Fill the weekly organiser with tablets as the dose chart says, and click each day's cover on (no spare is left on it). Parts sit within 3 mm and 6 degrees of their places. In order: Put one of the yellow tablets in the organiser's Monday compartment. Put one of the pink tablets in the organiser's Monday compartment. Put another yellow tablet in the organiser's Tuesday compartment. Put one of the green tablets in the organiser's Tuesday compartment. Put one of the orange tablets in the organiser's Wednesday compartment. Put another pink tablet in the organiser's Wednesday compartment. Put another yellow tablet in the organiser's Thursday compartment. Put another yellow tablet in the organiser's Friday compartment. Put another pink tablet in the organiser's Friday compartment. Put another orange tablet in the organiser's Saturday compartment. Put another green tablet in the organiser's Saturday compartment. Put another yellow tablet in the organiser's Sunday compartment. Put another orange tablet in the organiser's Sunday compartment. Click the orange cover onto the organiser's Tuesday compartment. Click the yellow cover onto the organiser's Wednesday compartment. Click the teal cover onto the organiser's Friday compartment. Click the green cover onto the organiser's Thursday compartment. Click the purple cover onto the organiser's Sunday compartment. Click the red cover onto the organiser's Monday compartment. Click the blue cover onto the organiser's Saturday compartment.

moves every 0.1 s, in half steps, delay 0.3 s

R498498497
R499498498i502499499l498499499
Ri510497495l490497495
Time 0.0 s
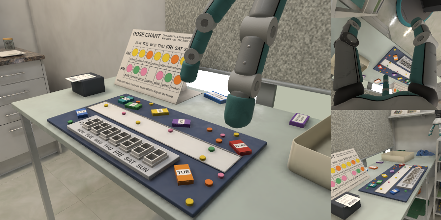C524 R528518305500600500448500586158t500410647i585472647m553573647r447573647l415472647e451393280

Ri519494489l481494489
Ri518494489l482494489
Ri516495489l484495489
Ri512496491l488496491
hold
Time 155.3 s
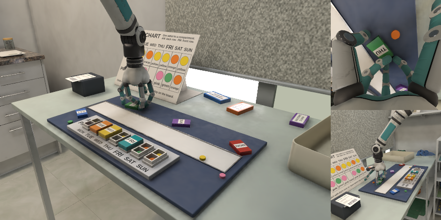C524 R473590468501600499588499453063t500434646i612463630m516522646r485521647l507502633e442456401

Rt500515500m498496500r502497500
hold
hold
hold
Rt500505500m498498500r501498499
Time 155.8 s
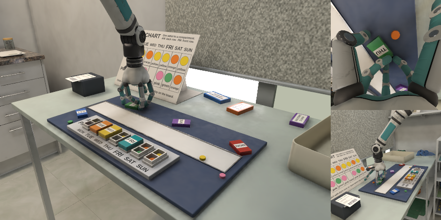C524 R473590468501600500588499453056t500442647i612463630m515520646r486520647l507502633e442456401

Rt500507500m497497500r501497499
Rt500509499m497496500r502496498
Rt500509499m497494499r502494498
Rt500510498m497493498r502493498
Rm498492496r503492497
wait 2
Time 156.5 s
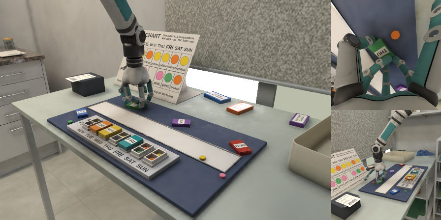C524 R473590468501600500588499453049t500448647i612463630m512519648r487519647l507502633e442456401

R500480496
R499458492500498500500
R500442472500492500500
R499440447500480500500
R497458420500458500500
R495484401498438501500
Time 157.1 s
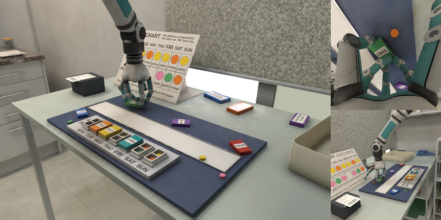C524 R473584467501600500589499455049t500448647i612463630m513519647r487518647l507502633e442448399

R496496394498430501500
R497498396500430500500
R496498394500430500500
R496498393497428499500
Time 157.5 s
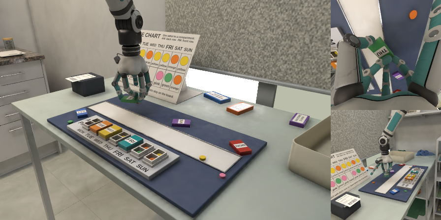C524 R473577449502600500599499489049t500448647i612463630m513518647r487518647l507502633e442433391

R496498394497428499500
R497500396500432500500
R497502401500444500500
R497504413498458501500
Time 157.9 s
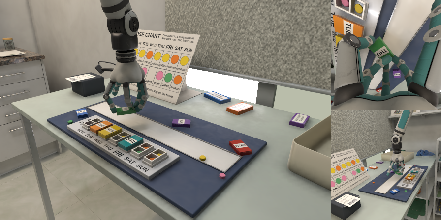C524 R472577426502600501590498543049t500448647i612463630m513518647r487518647l507502633e445424382

R497512441498478501500
R498518467
R498514484500498500500
hold
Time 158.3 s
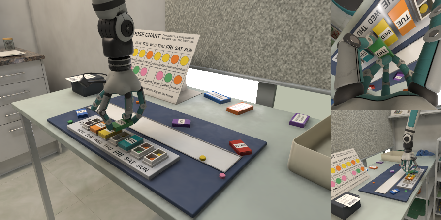C524 R471578406501600502568498573049t500448647i612463630m513518647r487518647l507502633e449420376

hold
hold
hold
R502500499
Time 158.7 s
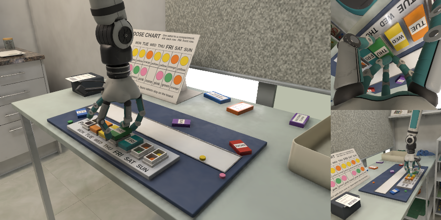C524 R471581404501600502567498574049t500448647i612463630m513518647r487518647l507502633e450421377

R501502497503500501500
R501506497
R499510496
R499512498
R499512498
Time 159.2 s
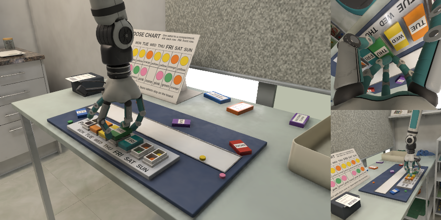C524 R471581404501600502567498574049t500448647i612463630m513518647r487518647l507502633e450422377

R499516498
R501520497
R500520496t500501500m501500500r499500500
R499522496t500503500m502500500
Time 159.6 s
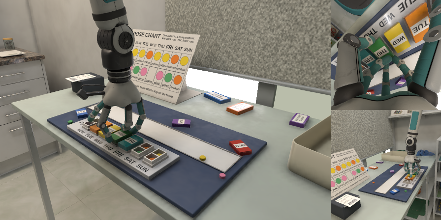C524 R471584404501600502567498574048t500448647i612463630m513518647r487518647l507502633e452425378

Rt500504499m503500500r497500500l497499503
R499510498t500506500m503499500r496499500l493498507
R499500498t500507500m502498500r496498500l491497509
R499488498t500509500m501496499r496497500l489496510
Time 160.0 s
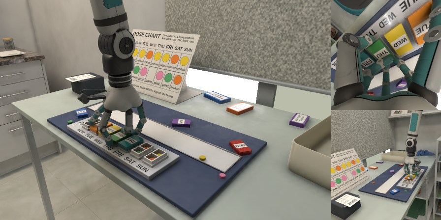C524 R471587404500600502567498574050t500447647i612463630m513519647r488519647l510503629e453427379

R499488498
hold
Rt500502499m496498499r506498499l501500500
Rt500503498m495497499r509497498
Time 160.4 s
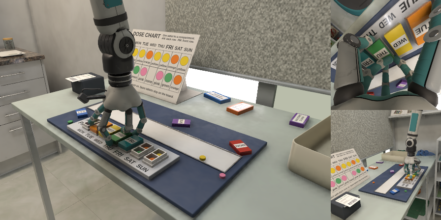C524 R471585404500600502567498574052t500448647i612463630m515519647r484519647l506502633e452425379

Rt500504497m493496498r512496497l503501499
Rt500506497m494494497r510495496
Rt500508497r505495496l500500499
Rt500509499m499494497r497494498l499500500
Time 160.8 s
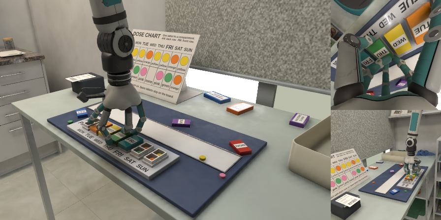C524 R471585404501600503567498574049t500447647i612463630m513519647r489519647l506502634e452425379

Rt500488500m503505500r496506499
Rt500478500m504506500
Rt500472497m504506499r498507499
Rt500491499m503503500r496505501
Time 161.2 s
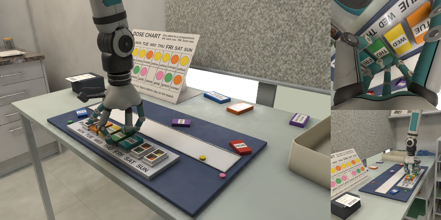C524 R471585404501600503567497574046t500447645i612463630m510518646r492518645l507502633e452425379

Rt500505501m502500501r495500502
Rt500511502m501498501r496498502
Rr497497501
Rt500504501
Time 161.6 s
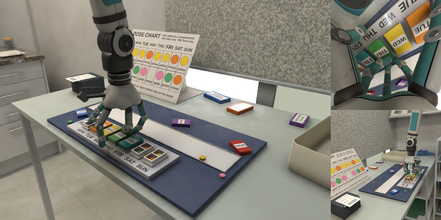C524 R471585404501600503567498574071t500425644i612463630m515524646r489525645l507502633e452425379

Rr499498500
hold
hold
R501480497
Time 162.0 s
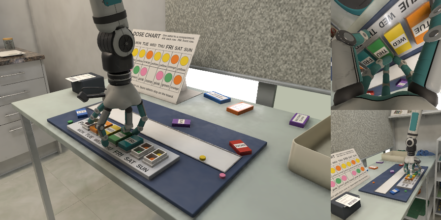C524 R471585404501600503567498574063t500435647i612463630m515522647r485522646l507502633e452425379

R507462502500502500500
R534462517500514500500
R562474534500530500500
R582486546500546500500
R587496548498558501500
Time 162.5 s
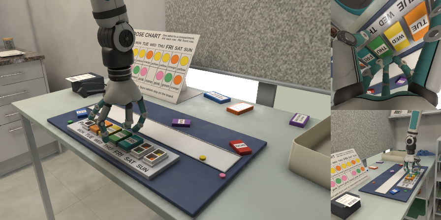C524 R473580405501600503568498573063t500435647i612463630m515522647r484521646l507502633e451421376

R587498550500562500500
R587498550499564498500
R589498548499564498500
R587500548500562500500
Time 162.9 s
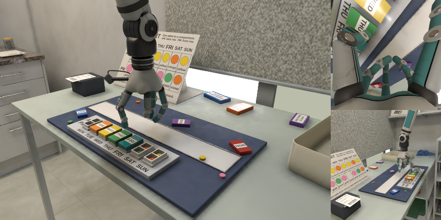C524 R491578415501600501590499543063t500435647i612463630m515522647r484521646l507502633e456428377

R581506544500550500500
R568514538499534498500
R543522524501516497500
R518526508
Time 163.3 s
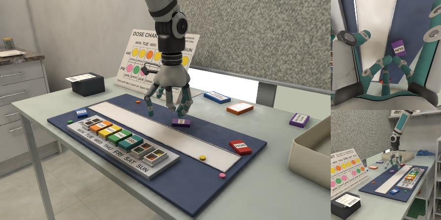C524 R510578427501600500600499497063t500435647i612463630m515522647r484521646l507502633e463440380

R504516499502500499500
hold
hold
hold
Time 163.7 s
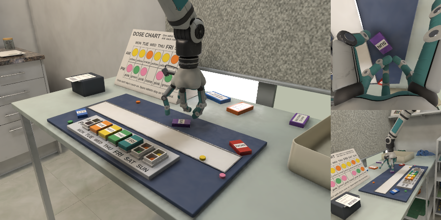C524 R518583431502600499599498486063t500435647i612463630m515522647r484521646l507502633e466448381

hold
R499512498
R499526498
R499528498
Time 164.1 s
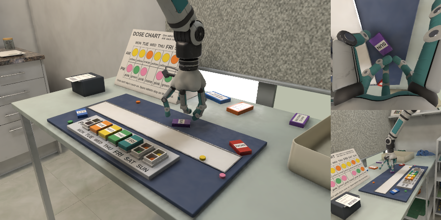C524 R518584431502600500599498486063t500435647i612463630m515522647r484521646l507502633e466448381

R499520498
R501508497
R499502496
hold
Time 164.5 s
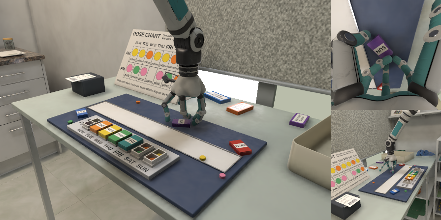C524 R518589432502600500599498486063t500435647i612463630m515522647r484521646l507502633e467452382

hold
Rt500514500m498496500r502497500
hold
hold
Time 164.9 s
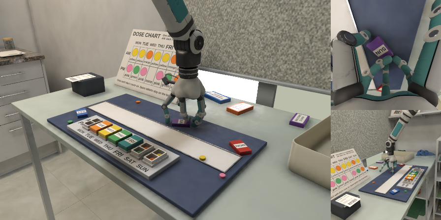C524 R518590432502600500599498486063t500435647i612463630m515522647r484521646l507502633e467452382

hold
Rt500505499m499498499r502498500
Rt500507499m498497499r503496500
Rt500509499m498496498r503495500
Rt500510499m497495498r503494499
